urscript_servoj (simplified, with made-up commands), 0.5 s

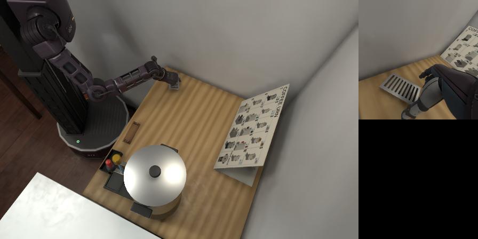R joints 27 16 -28 84 23 -61 32, 566 -71 63, 0 29 -96, 100 0 0, 55, tips 13 -7 104, 12 85 105, 5 37 62, -8 34 55, -18 33 50. Torso joints 712. Base. Camera 540 -880 1152, 5 47 -88, 100 -1 5
servoj([0.4659, 0.2858, -0.4967, 1.4696, 0.3983, -1.0580, 0.5603])
rq_move(81)
set_thumb([0.013, -0.007, 0.104])
set_index([0.012, 0.085, 0.105])
set_middle([0.005, 0.037, 0.062])
set_ring([-0.008, 0.034, 0.055])
set_little([-0.018, 0.033, 0.050])
set_torso([0.712])
set_base([0.000, 0.000, 0.0000])

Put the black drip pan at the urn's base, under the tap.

servoj([0.2906, 0.5260, -0.3172, 1.6826, 0.5085, -1.0855, 0.5967])
set_thumb([0.012, -0.008, 0.104])
set_middle([0.005, 0.036, 0.062])
set_ring([-0.008, 0.033, 0.055])
set_little([-0.017, 0.033, 0.050])
set_base([0.000, 0.000, 0.0002])
